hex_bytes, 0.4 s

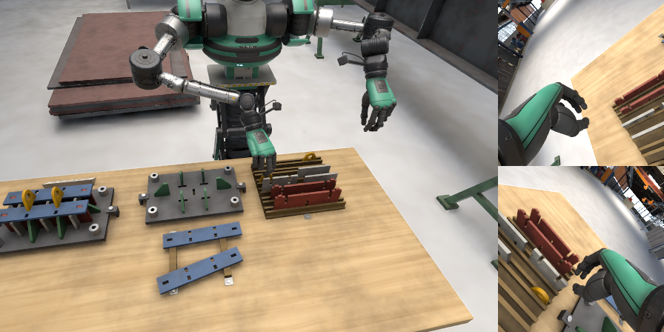R 80 668 705, 1 100 -8, 47 -8 -88, 15, tips 15 32 124, 24 62 125, 6 62 126, -10 41 66, -22 39 59. L 382 509 748, 1 100 0, -20 0 98, 15, tips 15 -32 124, 23 -62 125, 6 -62 125, -10 -40 66, -22 -39 60. Base. Camera 794, 3 68 73, 100 -4 0

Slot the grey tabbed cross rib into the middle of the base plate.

A4387084786A82AAEDD62800800800800800800800800800800800800800800800800800800800800800D61800800800800800800800800800800800800800800800800800800
